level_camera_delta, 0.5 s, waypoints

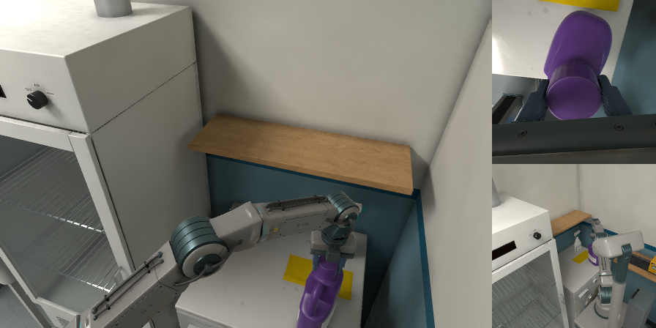R 224 773 567, 0 100 0, 99 0 -14, 57. Camera 1885, 0 59 81, 100 1 0

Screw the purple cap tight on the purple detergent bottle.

R500504500500500500527
